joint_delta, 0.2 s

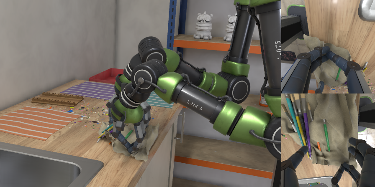R joints -45 0 118 -27 -89 -141, 403 31 968, -2 0 -100, -100 2 2, 95, tips 0 -57 146, 12 56 147, -12 55 147. L joints -9 -24 133 4 -71 -166, 356 138 937, -5 -22 -97, 100 0 -5, 0, tips 0 4 144, 12 -4 146, -12 -4 146. Torso joints 697. Base. Camera 86 950 1330, 28 -92 -27, -95 -30 5

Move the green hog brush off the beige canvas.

R500500500500500500481t500511500i500489500m500489500 Lt500498499i500503499m500503499
